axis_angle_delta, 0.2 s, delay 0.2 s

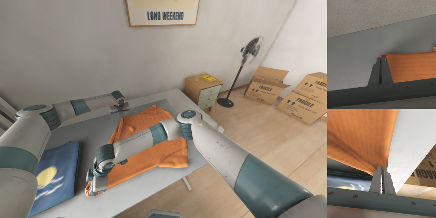R 251 354 42, -25 46 -85, -88 -48 -1, 5. L 741 412 28, 26 24 -94, 49 -87 -9, 3. Base. Camera 140 11 660, 76 7 -65, 9 -100 0

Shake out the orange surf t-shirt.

right position: -0.1 0.0 0.0; rotation: -0.10 0.59 0.80 0.2; gripper: 0.3
left position: -0.7 1.2 -0.7; rotation: -0.96 -0.28 0.01 3.9; gripper: 0.0
base: 0.0 0.0 0.0
